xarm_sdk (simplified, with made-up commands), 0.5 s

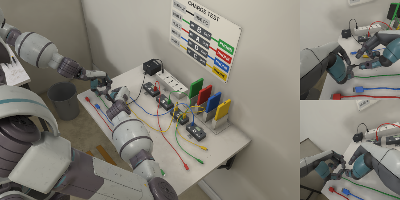R 510 224 869, -16 83 -54, 99 16 -5, 11, tips 22 36 154, 23 80 155, 9 55 93. L 501 276 841, 9 -33 -94, -96 -27 0, 0, tips 26 -45 133, 28 -70 136, 9 -56 78. Base. Camera 73 -696 1882, 41 55 -73, 80 -60 0
right.set_servo_cartesian([509.7, 224.0, 868.8, -175.1, -57.2, 95.0])
right.set_gripper_position(77)
right.move_thumb(21.5, 36.2, 153.6)
right.move_index(23.2, 80.0, 155.1)
right.move_middle(8.8, 54.7, 92.8)
left.set_servo_cartesian([501.1, 276.4, 840.6, 179.9, -20.1, -74.4])
left.set_gripper_position(0)
left.move_thumb(25.6, -44.6, 133.3)
left.move_index(28.0, -70.2, 135.5)
left.move_middle(8.6, -56.0, 78.4)
base.move(0.0, 0.0, 0.0)

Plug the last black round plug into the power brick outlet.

right.set_servo_cartesian([506.3, 240.5, 844.5, -173.3, -69.9, 94.4])
right.set_gripper_position(81)
right.move_thumb(21.4, 35.8, 153.9)
right.move_index(23.0, 79.5, 155.0)
right.move_middle(8.7, 54.7, 92.7)
left.set_servo_cartesian([501.3, 276.4, 841.1, 179.9, -20.1, -74.4])
left.set_gripper_position(2)
left.move_thumb(26.8, -52.2, 129.8)
left.move_index(29.0, -62.8, 131.5)
left.move_middle(8.6, -56.0, 78.2)
base.move(0.0, 0.1, 0.0)
